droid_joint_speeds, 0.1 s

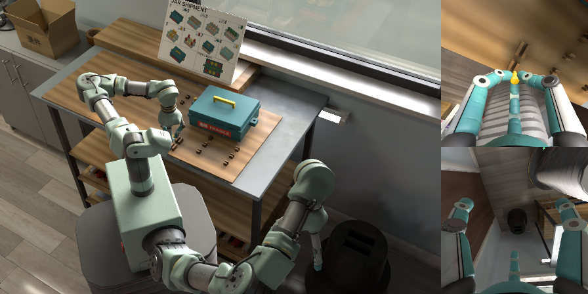R joints -24 132 57 95 -99 135 80, 377 -318 1274, 0 0 -100, 0 100 0, 142, tips 0 -82 147, 71 41 147, -71 41 147. L joints 73 111 -75 135 -118 102 0, 209 481 960, 1 0 -100, 99 12 1, 9, tips 0 13 145, 11 -6 146, -10 -6 146. Torso joints 356. Base. Camera -29 -919 2340, 21 66 -72, 95 -32 -2

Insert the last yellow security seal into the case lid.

[0.01, 0.03, -0.02, -0.05, 0.00, 0.02, -0.04, 0.00, 0.000, 0.000, 0.000, 0.000, 0.000, 0.000, 0.000, 0.000, 0.000, -0.40, -0.64, 1.22, -0.38, -0.40, 1.30, -0.88, 1.00, 0.000, 0.000, 0.000, 0.000, 0.000, 0.000, 0.000, 0.000, 0.000, -0.011, 0.000, 0.000, 0.00]
